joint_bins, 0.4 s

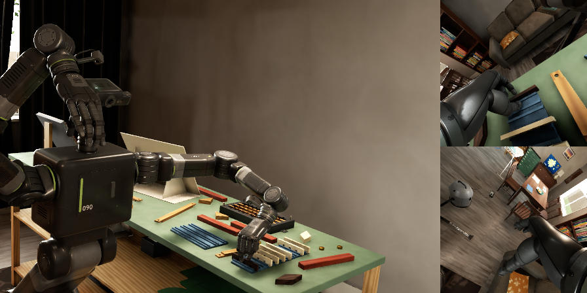R joints 136 44 -69 80 -91 115 -143, 422 -272 1362, 0 0 -100, 100 0 0, 96, tips 15 -12 123, 21 106 124, 4 106 125, -13 107 122, -28 104 102. L joints 90 76 -97 90 132 -75 -88, 400 368 896, 0 -8 -100, 4 100 -8, 9, tips 15 -30 125, 15 -63 126, 6 -44 74, -9 -40 66, -22 -39 59. Torso joints 266. Base. Camera 1371 -877 1572, -66 73 -19, 73 68 7

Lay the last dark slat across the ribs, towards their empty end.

128 128 128 128 128 128 128 255 128 128 128 128 128 128 128 128 128 128 128 128 128 128 128 128 128 128 128 128 128 128 0 128 122 129 129 133 128 128 128 128 128 128 128 128 128 128 128 128 128 128
